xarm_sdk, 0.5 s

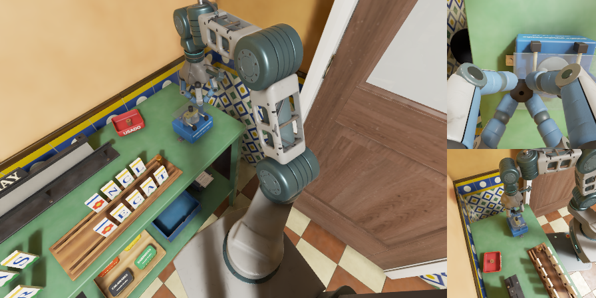R 557 -114 119, 0 0 -100, 41 91 0, 20, tips 0 -20 156, 20 0 157, 0 19 157, -19 0 157. Base. Camera 3 125 636, 50 -31 -81, -52 -85 0
arm.set_servo_cartesian([556.6, -113.6, 118.6, -180.0, -0.2, 155.5])
arm.set_gripper_position(104)
arm.move_thumb(0.0, -19.7, 156.1)
arm.move_index(19.7, 0.0, 156.8)
arm.move_middle(0.0, 19.0, 156.6)
arm.move_ring(-19.0, 0.0, 156.7)
base.move(0.0, 0.0, 0.0)

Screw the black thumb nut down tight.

arm.set_servo_cartesian([555.6, -113.0, 119.6, -180.0, 0.0, 91.1])
arm.set_gripper_position(25)
arm.move_thumb(0.0, -2.7, 147.4)
arm.move_index(-8.3, 0.0, 140.0)
arm.move_middle(0.0, -8.0, 140.8)
arm.move_ring(8.3, 0.0, 140.1)
